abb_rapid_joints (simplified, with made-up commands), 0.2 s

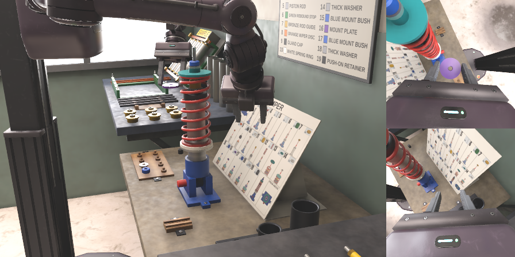R joints 82 67 -90 81 -63 29 -146, 544 -316 301, 15 57 -81, 97 -25 0, 47. L joints 88 38 -92 123 -60 6 -108, 342 -25 331, -12 -48 -87, -97 24 0, 53. Torso joints 819. Base. Camera 409 -1225 575, 0 95 -31, 100 -1 -3
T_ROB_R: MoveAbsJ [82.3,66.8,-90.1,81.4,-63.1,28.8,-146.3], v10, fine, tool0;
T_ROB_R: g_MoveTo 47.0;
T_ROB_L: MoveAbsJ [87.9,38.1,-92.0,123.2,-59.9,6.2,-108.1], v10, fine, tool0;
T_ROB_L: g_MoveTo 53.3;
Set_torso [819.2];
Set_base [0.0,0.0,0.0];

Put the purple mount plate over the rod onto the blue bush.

T_ROB_R: MoveAbsJ [82.4,66.9,-90.1,81.5,-63.1,28.8,-146.2], v10, fine, tool0;
T_ROB_L: MoveAbsJ [93.9,36.2,-88.0,123.3,-62.5,11.3,-100.1], v300, fine, tool0;
T_ROB_L: g_MoveTo 41.3;
Set_base [0.0,-0.1,0.0];
